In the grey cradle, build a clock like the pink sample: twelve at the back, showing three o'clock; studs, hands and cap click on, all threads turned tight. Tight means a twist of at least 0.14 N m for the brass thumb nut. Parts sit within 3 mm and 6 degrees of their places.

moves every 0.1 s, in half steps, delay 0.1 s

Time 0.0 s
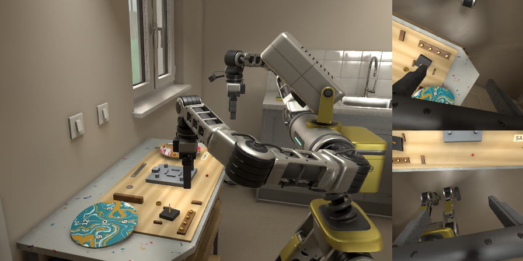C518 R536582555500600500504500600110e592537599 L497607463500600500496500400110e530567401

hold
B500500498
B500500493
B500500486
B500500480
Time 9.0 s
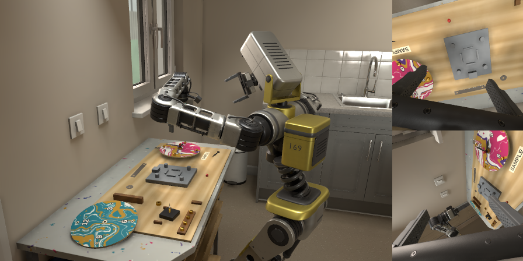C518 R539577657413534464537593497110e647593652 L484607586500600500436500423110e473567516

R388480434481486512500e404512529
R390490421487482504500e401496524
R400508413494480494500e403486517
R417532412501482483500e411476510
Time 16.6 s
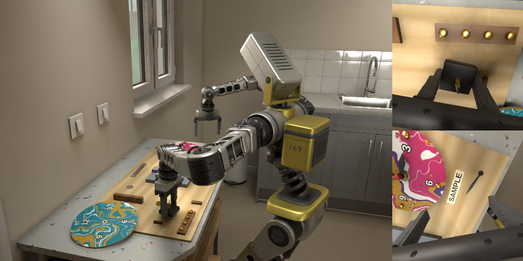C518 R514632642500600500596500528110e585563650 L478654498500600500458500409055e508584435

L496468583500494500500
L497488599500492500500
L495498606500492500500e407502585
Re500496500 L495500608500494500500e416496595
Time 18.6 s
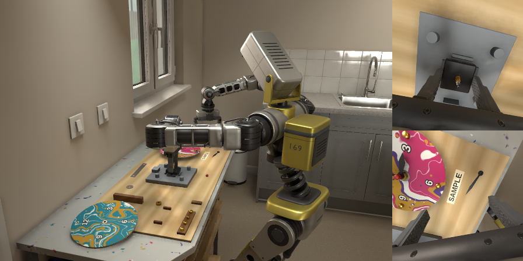C518 R514632642500600500596500528110e584562650 L475652577500600500476500403055e469588506

L498506499
L497512497
L498516499
L498512501
L498514501
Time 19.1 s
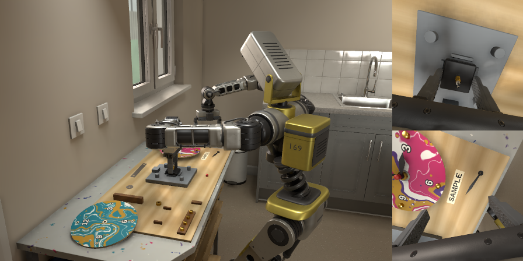C518 R515632642500600500596500528110e584562650 L475653577500600500476500403055e469589506

L498518501
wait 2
L498510499
L498502499
L498494501
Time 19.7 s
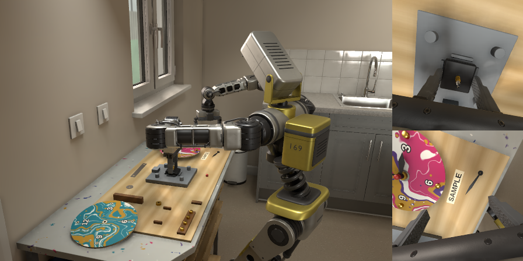C518 R515632642500600500596500528110e584562650 L475653577500600500476500403055e469589506

L498488501
L500490500
hold
hold
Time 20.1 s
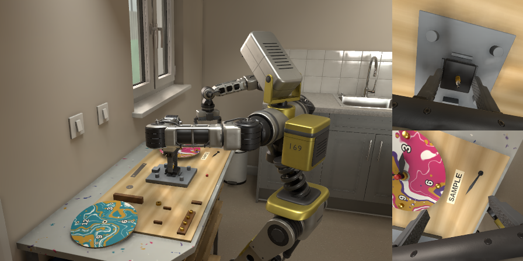C518 R514632642500600500596500528110e584562650 L475651577500600500476500403055e469588506

L500506500498498501500
L502514499498496501500
L502516499
L500512500
L499514498
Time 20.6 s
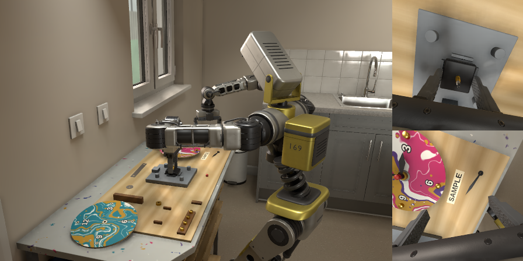C518 R514632642500600500596500528110e584562650 L475653577500600500477500403055e469589506

L499518498
hold
hold
L499510498
L499500498
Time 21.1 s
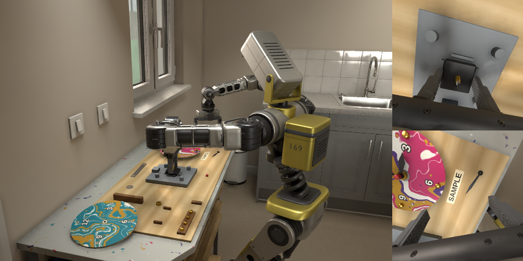C518 R515632642500600500596500528110e584562650 L475653577500600500477500403055e469589506

L500494500
L500488500
hold
L500496500
